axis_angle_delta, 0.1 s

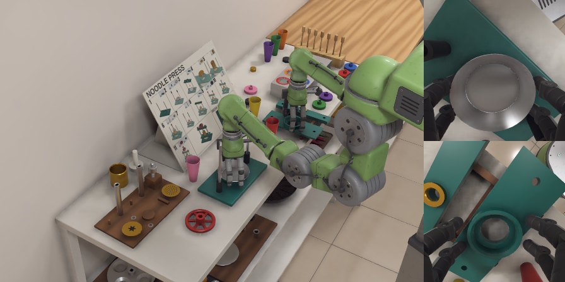R 616 -160 37, 0 0 -100, -85 53 0, 80, tips 18 -48 146, 18 48 147, -18 48 147, -18 -48 147. L 533 195 33, -4 -2 -100, -85 52 3, 89, tips 18 57 147, 18 -48 147, -18 -46 147, -18 49 147. Base. Camera -477 1083 1216, 62 -49 -62, -61 -79 1

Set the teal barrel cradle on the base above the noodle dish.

right position: 0.0 0.0 -0.1; gripper: 8.1; thumb: 0.0 0.0 0.0; index: 0.0 0.0 0.0; middle: 0.0 0.0 0.0; ring: 0.0 -0.1 0.0
left position: 0.0 0.0 0.0; rotation: 0.08 0.99 -0.12 0.1; gripper: 9.9; thumb: 0.0 0.4 0.0; index: 0.0 -0.9 0.0; middle: 0.0 -1.1 0.0; ring: 0.0 0.8 0.0
base: 0.0 0.0 0.0
